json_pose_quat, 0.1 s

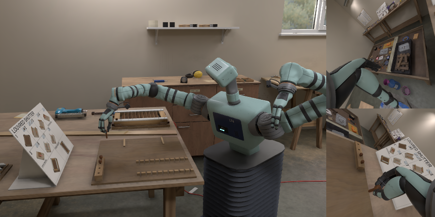R 685 -365 931, 1 0 -100, 99 16 1, 7, tips 12 30 105, 20 50 104, 6 50 105. L 342 373 1102, 0 -1 -100, -94 -34 0, 81, tips 13 10 103, 18 -89 104, 3 -90 105. Base. Camera 1281 888 1441, -59 -76 -28, -79 61 0
{"right": {"position": [0.685, -0.365, 0.931], "rotation": [0.002, 0.649, 0.761, 0.002], "gripper": 0.007, "thumb": [0.012, 0.030, 0.105], "index": [0.020, 0.050, 0.104], "middle": [0.006, 0.050, 0.105]}, "left": {"position": [0.342, 0.373, 1.102], "rotation": [0.003, 0.818, -0.575, 0.001], "gripper": 0.081, "thumb": [0.013, 0.010, 0.103], "index": [0.018, -0.089, 0.104], "middle": [0.003, -0.090, 0.105]}, "base": [0.000, 0.000, 0.000]}

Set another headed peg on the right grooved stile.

{"right": {"position": [0.647, -0.421, 0.930], "rotation": [-0.003, 0.710, 0.704, -0.002], "gripper": 0.000, "thumb": [0.013, 0.049, 0.097], "index": [0.018, 0.041, 0.100], "middle": [0.005, 0.040, 0.101]}, "left": {"rotation": [0.002, 0.818, -0.575, 0.001]}}
